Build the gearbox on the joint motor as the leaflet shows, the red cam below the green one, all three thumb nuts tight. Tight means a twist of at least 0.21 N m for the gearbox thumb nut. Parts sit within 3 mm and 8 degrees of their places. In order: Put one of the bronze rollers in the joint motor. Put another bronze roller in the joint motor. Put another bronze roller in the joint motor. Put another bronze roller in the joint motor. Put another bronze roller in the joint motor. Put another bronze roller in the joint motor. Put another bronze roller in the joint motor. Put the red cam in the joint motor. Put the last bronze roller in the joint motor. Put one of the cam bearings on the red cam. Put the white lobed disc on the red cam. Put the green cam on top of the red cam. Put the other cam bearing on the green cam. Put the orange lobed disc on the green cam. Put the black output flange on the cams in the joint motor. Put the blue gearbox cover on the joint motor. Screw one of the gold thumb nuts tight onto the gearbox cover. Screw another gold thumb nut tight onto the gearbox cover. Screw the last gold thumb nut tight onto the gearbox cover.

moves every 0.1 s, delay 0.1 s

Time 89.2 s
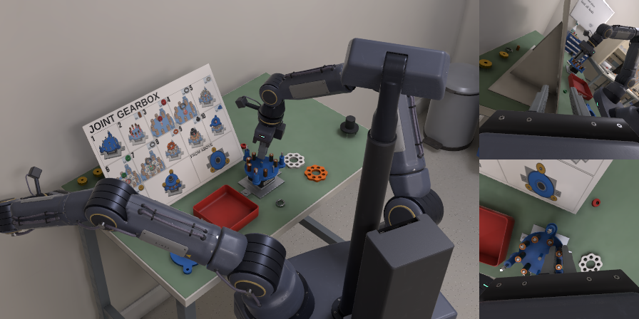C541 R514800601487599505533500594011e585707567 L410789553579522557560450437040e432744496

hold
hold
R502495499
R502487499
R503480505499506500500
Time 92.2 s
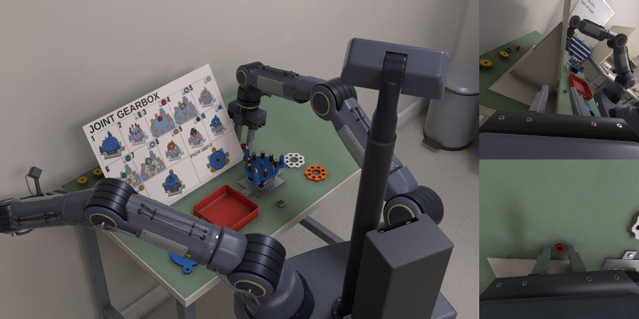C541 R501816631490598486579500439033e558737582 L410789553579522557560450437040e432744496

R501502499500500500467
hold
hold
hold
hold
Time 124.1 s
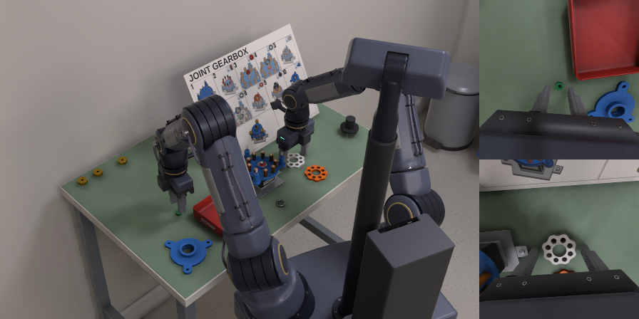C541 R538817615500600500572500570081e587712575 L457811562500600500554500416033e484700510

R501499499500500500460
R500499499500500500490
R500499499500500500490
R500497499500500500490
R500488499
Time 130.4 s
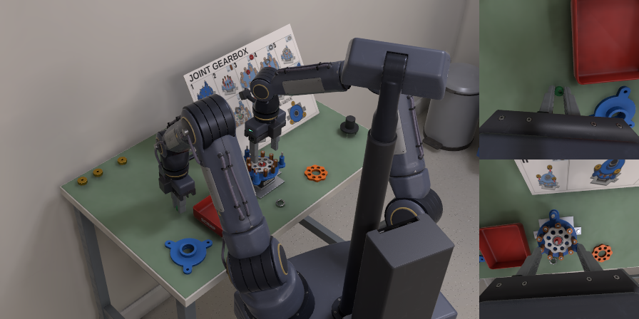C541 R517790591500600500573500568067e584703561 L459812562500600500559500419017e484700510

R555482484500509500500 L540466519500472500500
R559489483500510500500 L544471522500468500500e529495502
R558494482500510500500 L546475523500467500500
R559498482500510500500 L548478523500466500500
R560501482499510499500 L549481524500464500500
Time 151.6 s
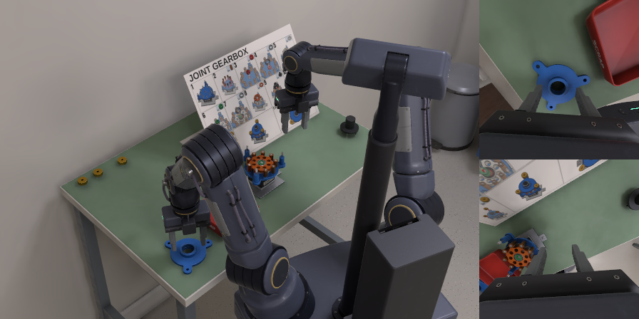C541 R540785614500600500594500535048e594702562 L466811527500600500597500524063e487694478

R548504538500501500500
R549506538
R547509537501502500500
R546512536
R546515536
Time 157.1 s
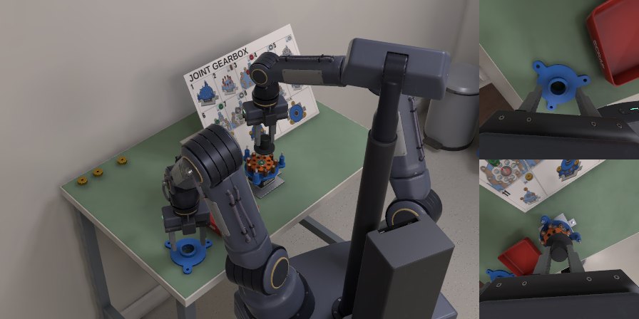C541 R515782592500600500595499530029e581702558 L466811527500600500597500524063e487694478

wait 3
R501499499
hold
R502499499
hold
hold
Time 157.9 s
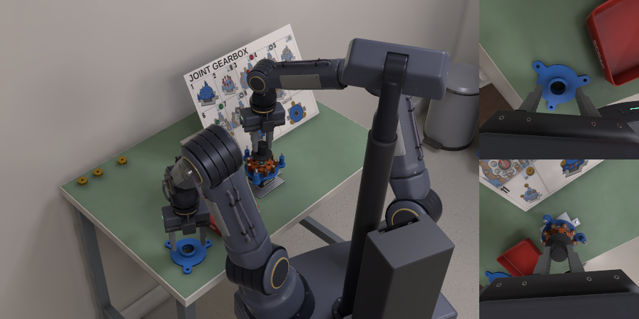C541 R514786592500600500595500530029e581703559 L466811527500600500597500524063e487694478

hold
R501502500 L500503499
R501504501 L499507499
R501505501 L500508499
R501505500 L501508499
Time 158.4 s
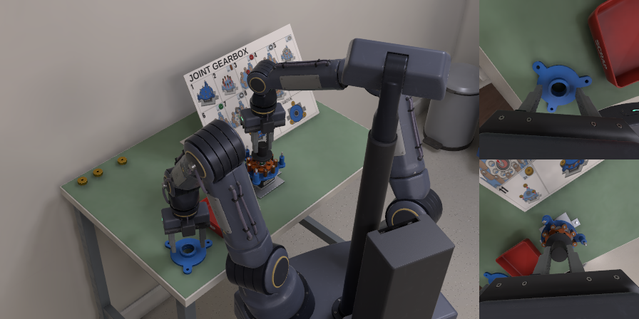C541 R514787592500600500595500530029e581703559 L466813527500600500597500524063e488693481

R501504499 L501506499500500500500
R501504499 L501504499
R501505499
R501507499
R501508499
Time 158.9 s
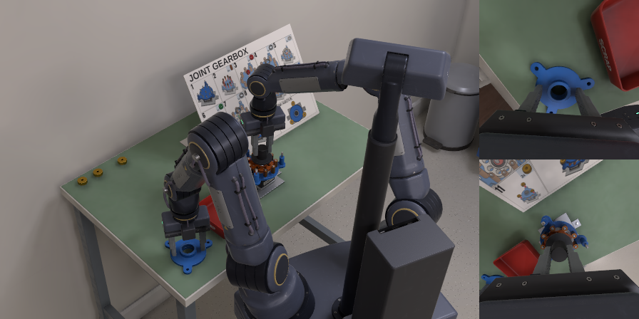C541 R514790592500600500595500531029e580704560 L466815527500600500597500524063e489693487

R501507499
R501505500
hold
R501500499
hold
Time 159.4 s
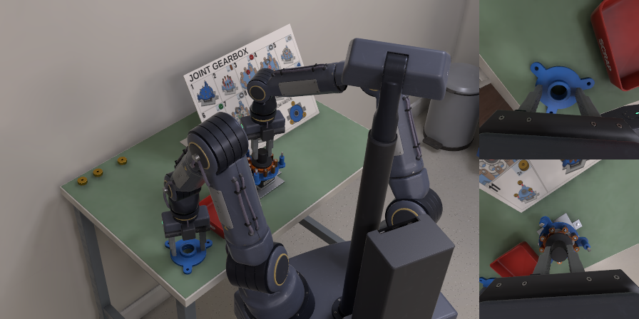C541 R514793592500600500595500530029e579704561 L466815526500600500597500524063e489693486

hold
R501500499500500500510 L501499499500500500460
R501500499500500500507 L501499499500500500460
L500499500500500500460
hold
L501499499
R501499500 L501499499500500500460
L501499499500500500490
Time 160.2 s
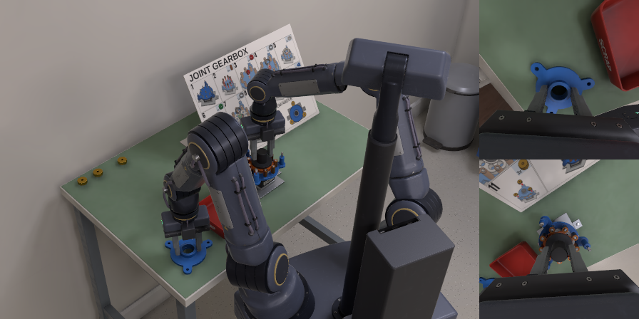C541 R514793592500600500595500530036e579704560 L466815526500600500597500524043e489693487

L501499500500500500490
R501496499 L501494500500500500490
R501489499 L502484501500501500500e497500477
R504482498 L506471506501502500500e487504460
R509480496500499500500 L513460514500503500500e473510453
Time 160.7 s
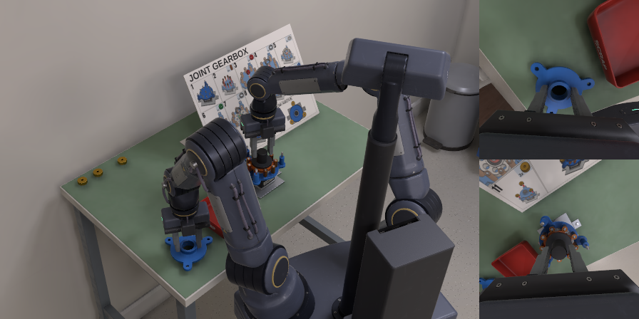C541 R514790592500600500595500530036e580704560 L466811527501600500597499523043e488693482

R522481493 L520457524500504501500e479509473
R538485489500498500500 L525460533500505501500e504499502
R551489486500497500500 L531466538499506500500e529489526
R556492484500497500500 L535470543500506500500e541487536
R557495483500497500500 L536475545500506500500
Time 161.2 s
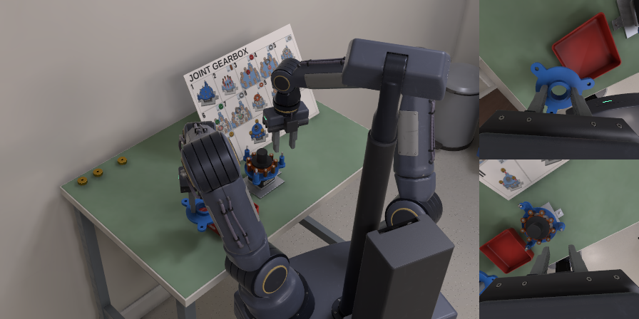C541 R531782587500600500594500534036e594698554 L478791543500600499599500514043e486694474

R557498483500497500500 L536480545501507499500
R558501483499497500500 L536484547501507499500
R558503483499497499500 L536486547501507499500
R555505483500497499500 L537489548500507500500
R548508485500497499500 L536492547500506500500
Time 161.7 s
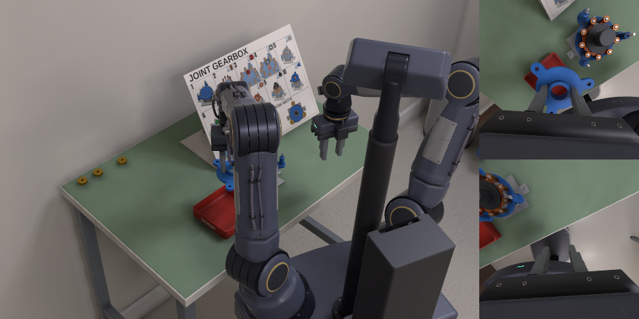C541 R562782579499600500592501539036e620695539 L497782569500600500600500502043e506692495

R538511488 L535496545501505500500e528513539
R526513491 L533500543501504499500e526515537
R514510495500499500500 L525505533501503499500
L516510522501502500500
L507510510501501500500
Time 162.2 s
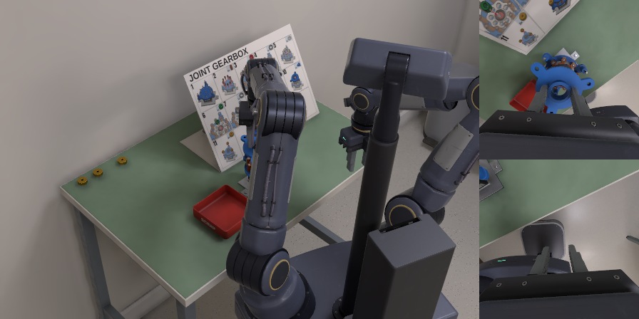C541 R577788575499600500591501542036e631697529 L513782590500600499600500494043e519699515

L502505502
hold
hold
L499499499
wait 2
R499500498 L498499498
hold
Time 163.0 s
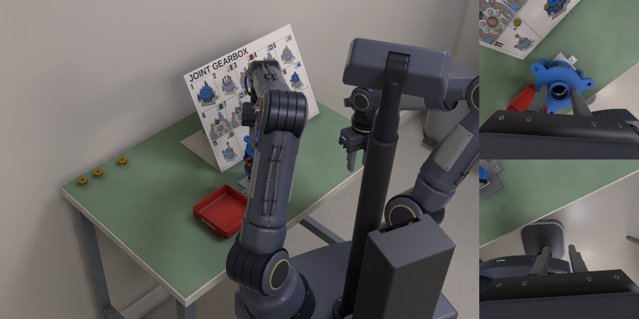C541 R577788575500600500591500542036e631697529 L514784592500600500600500493043e521700518

R499499499
hold
hold
L500501499
L500503499
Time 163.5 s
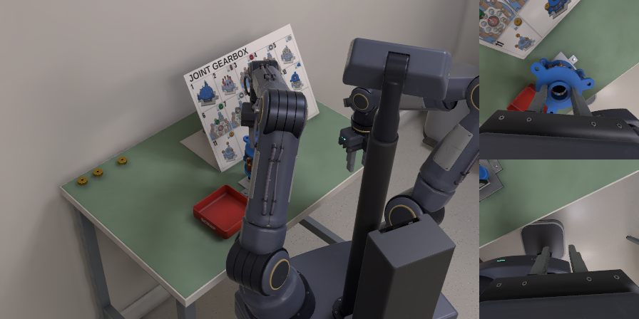C541 R577788575500600500591500542036e631697529 L514784592500600500600500493043e521700518

L500504499
L499504499
L499505499
L500507499
L500508499
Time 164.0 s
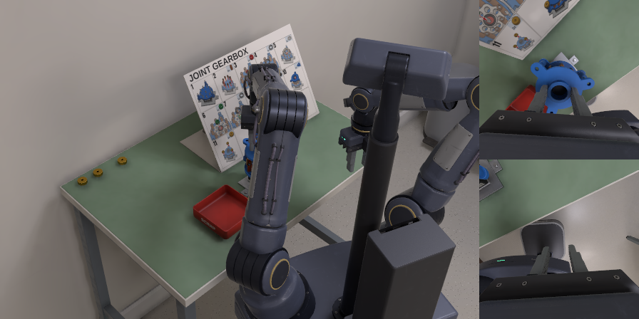C541 R577788575500600500591500542036e631697529 L514787592500600500600500493043e521701519

L500508499
L500507498
L500507498
L499508499
L499508499
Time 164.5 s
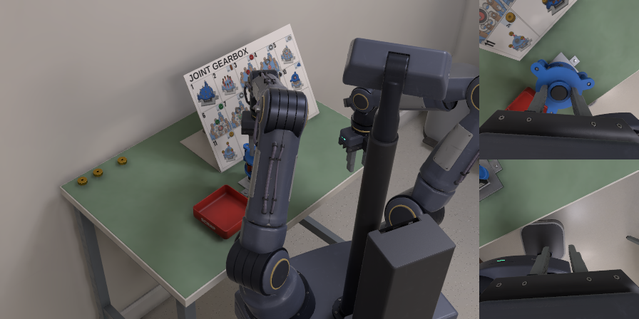C541 R577788575500600500591500542036e631697529 L514791592500600500600500493043e521701520

L500506499
hold
L500500499
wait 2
L499500499500501500510
L499500499500500500506
L500500499500500500500
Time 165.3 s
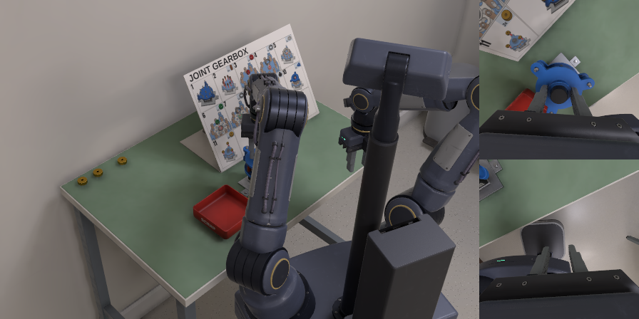C541 R577788575500600500591500542036e631697529 L514794592500600500600500493043e521702521

hold
L500495499
L500488498
L498481499
L495478500500499500500
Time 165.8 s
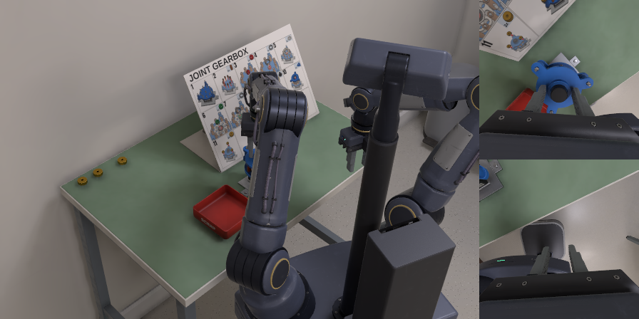C541 R577788575500600500591500542036e631697529 L514792592500600500600500493049e521701521

L483479503501496500493
L465484507501494500500
L450492510501491500500e485504510
L442500512502489500500e483507516
L440506512503487500500e481509518
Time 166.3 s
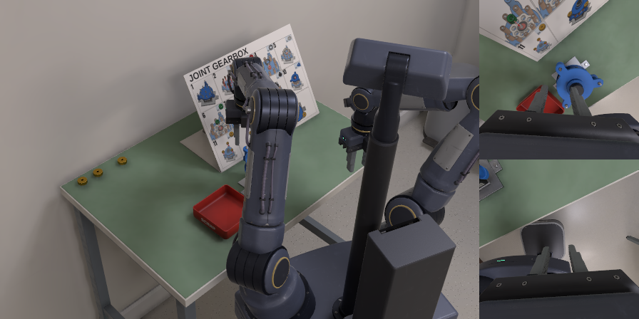C541 R576788575500600500591500542036e631697529 L501783595500600501600500501042e515701521

L439509513503486500500
L439512513503485501500
L439514513503484501500
L441515513503483501500
L440516512503483501500
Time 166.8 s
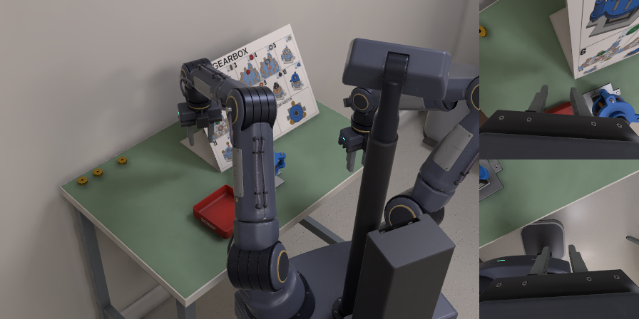C541 R576788575500600500591500542036e631697529 L469788602499600505596500527042e504708532

L442517512503484502500
L441518512503484502500
L443519512503485502500
L442521512503486502500
L446522512502488501500
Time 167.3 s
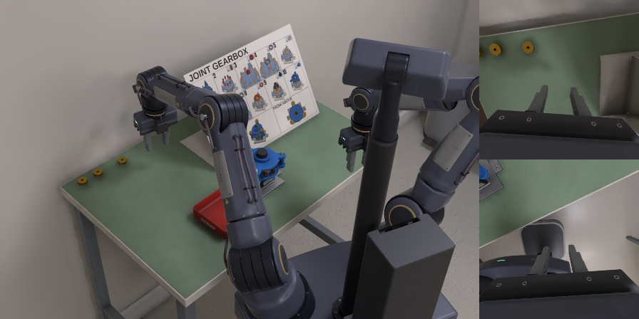C541 R576788575500600500591500542036e631697529 L437798608494599509584500555042e488722543

L449523511502490501500
L460522509502492501500
L473520506502495501500
L487513503501497501500
L495505501
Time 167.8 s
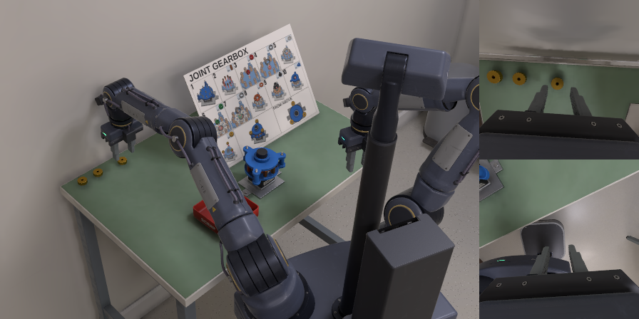C541 R576788575500600500591500542036e631697529 L413810613491599510573500568042e471742549

hold
hold
L501499499
L501501499
L501505500
L501509501
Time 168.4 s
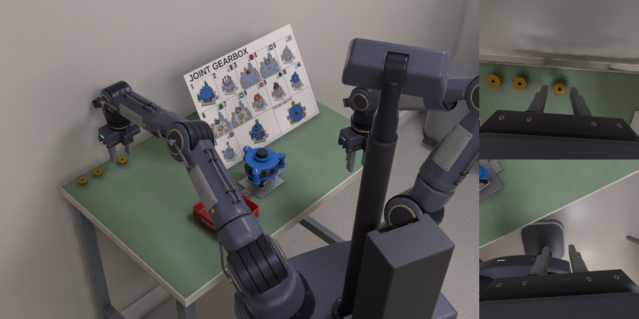C541 R576788575500600500591500542036e631697529 L412812613491599510573500569042e470744550

L500511500
L500509499
L501505499
L501502499500500500460
L501500499500500500460
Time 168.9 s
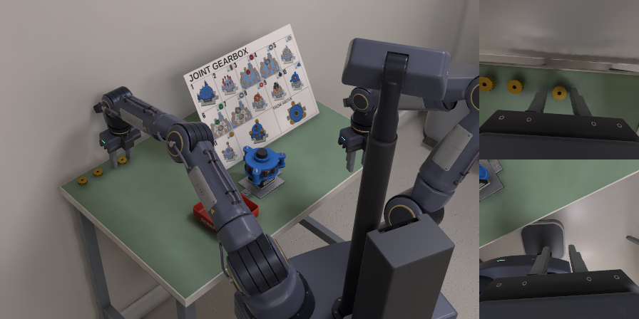C541 R576788575500600500591500542036e631697529 L412817614491599510573500569042e470746550

L500500499500500500460
hold
L500499499500500500468
hold
L502494498
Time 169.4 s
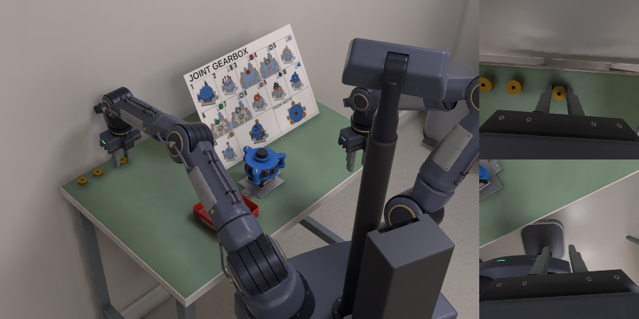C541 R576788575500600500591500542036e631697529 L412817614491599510573500569026e469747551

L503484498501499500500e506492500
L511473494501498500500
L524466488500496500500
L537465483499495500500
L545469481499494500500
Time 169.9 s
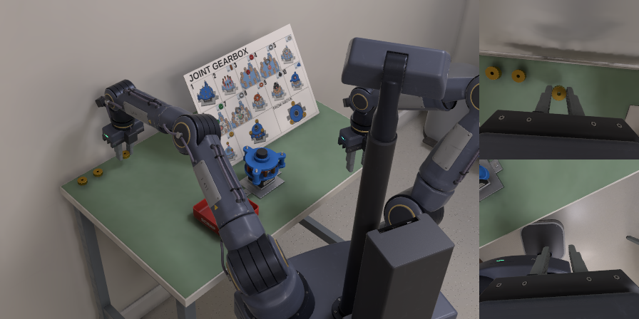C541 R576788575500600500591500542036e631697529 L417808612491599510570499571026e476737549

L549474481499493500500
L553477482500493500500
L554481484500493500500
L554483487499492500500e542478483
R500500499 L557484489499491500500e543483484
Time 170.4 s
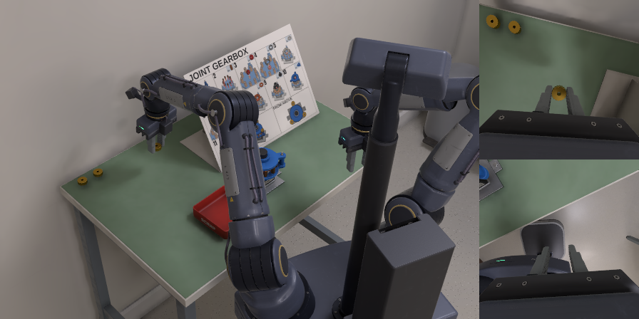C541 R576788575500600500591500542036e631697529 L443794603489599509561499579026e497715539

L556486491499491500500e539486484
L557487493500492500500e537489483
L557489495500493500500e536493485
L557491498500493500500
L559492500499493500500
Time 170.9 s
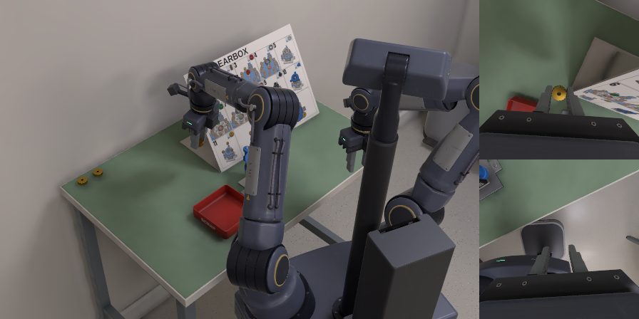C541 R576788575500600500591500542036e631697529 L473787599487599507549500587026e519707531

L554496502499494499500
L550500504500495499500
L539505504
L525511503500498500500
L512511502
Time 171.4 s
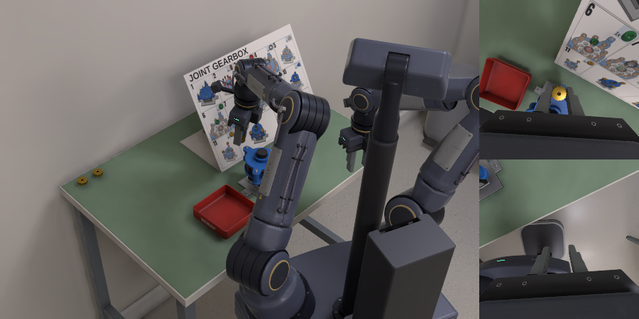C541 R577788575500600500591500542036e631697529 L500787602487599505540500592026e533709527

hold
L500500499
hold
hold
L499501499
L499503499
